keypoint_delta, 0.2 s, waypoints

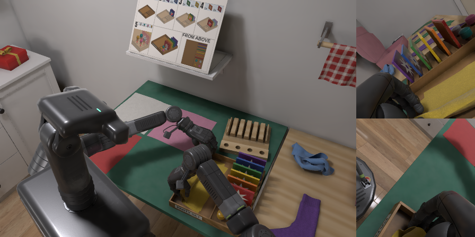R -7 905 586, 24 96 -13, -85 28 45, 14, tips 15 33 124, 21 61 125, 4 61 125, -13 62 122, -28 63 109. L 97 905 776, 30 94 -16, -83 34 44, 6, tips 16 -38 123, 21 -58 125, 4 -60 125, -12 -59 121, -28 -60 109. Base. Camera 956, -2 67 74, 100 3 0

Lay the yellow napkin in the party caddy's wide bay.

R500498501506499496494502502t500496500i500504500m500504500r500504500l500504500 L499498501489505505513496493t499510502i500493501m500495501r500494500l501493500 B500500500
